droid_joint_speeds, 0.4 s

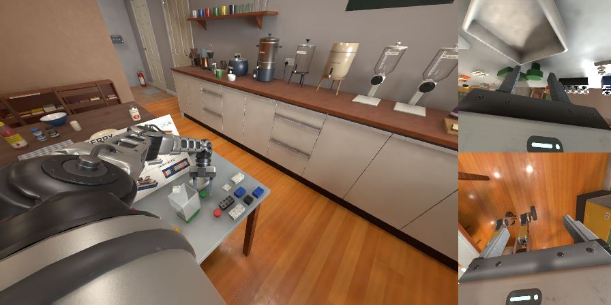R joints 103 78 -98 143 -84 91 -116, 271 -260 260, 0 0 -100, 0 -100 0, 110. L joints 50 60 -83 52 -66 91 28, 316 438 25, -46 -46 -76, 71 -71 0, 56. Torso joints 473. Base. Head 45 38. Camera 101 61 579, 56 56 -61, 71 -71 0

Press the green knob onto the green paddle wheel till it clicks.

[0.00, 0.00, 0.00, 0.00, 0.00, 0.00, 0.00, 0.00, 0.00, 0.00, 0.00, -0.01, 0.00, 0.00, 0.00, 0.86, 0.000, 0.000, 0.000, 0.000, 0.00, 0.00]
